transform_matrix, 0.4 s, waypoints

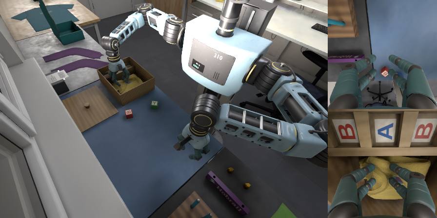R 301 -412 42, 2 17 -99, -99 11 0, 29, tips 19 -23 131, 19 23 131, -19 23 131, -19 -23 131. L 411 162 157, 0 0 -100, -15 -99 0, 26, tips 19 21 131, 19 -21 131, -19 -21 131, -19 21 131. Base. Camera 690 259 716, -48 -41 -78, -69 73 4
right matrix: -0.111 -0.994 0.020 0.301 -0.979 0.112 0.170 -0.412 -0.171 -0.001 -0.985 0.042; gripper: 0.029; thumb: 0.019 -0.023 0.131; index: 0.019 0.023 0.131; middle: -0.019 0.023 0.131; ring: -0.019 -0.023 0.131
left matrix: 0.988 -0.154 0.004 0.411 -0.154 -0.988 0.000 0.162 0.004 0.000 -1.000 0.157; gripper: 0.026; thumb: 0.019 0.021 0.131; index: 0.019 -0.021 0.131; middle: -0.019 -0.021 0.131; ring: -0.019 0.021 0.131
base: 0.000 0.000 0.000

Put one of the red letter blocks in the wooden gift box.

right matrix: -0.113 -0.994 -0.001 0.304 -0.994 0.113 0.004 -0.419 -0.004 0.001 -1.000 0.152; gripper: 0.030
left matrix: 0.988 -0.154 0.004 0.411 -0.154 -0.988 -0.001 0.162 0.004 0.000 -1.000 0.157; thumb: 0.019 0.020 0.131; index: 0.019 -0.021 0.132; middle: -0.019 -0.021 0.132
